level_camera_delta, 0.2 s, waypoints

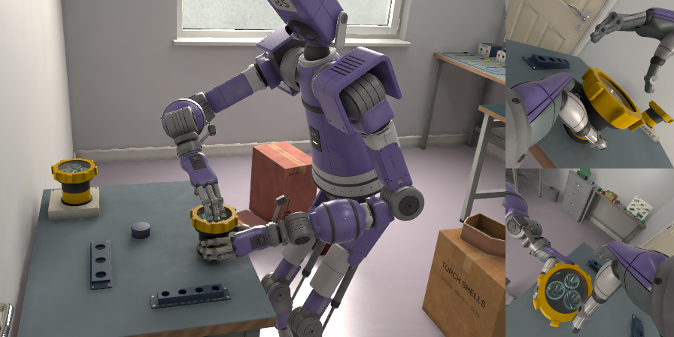R -76 646 1226, 9 100 3, 45 -1 -89, 96, tips 14 -27 114, 21 121 116, 4 121 116, -13 122 112. L -56 751 1252, -84 27 48, 50 0 87, 96, tips 15 12 123, 21 -104 125, 4 -107 125, -12 -107 122. Base. Camera 794, 2 40 92, 100 -6 0

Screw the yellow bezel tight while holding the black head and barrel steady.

R502500504500480502500t500498498i500504497m500503498r500502499 L496502502500500500489t500489502i500505501m500505501r500505500 B500500500
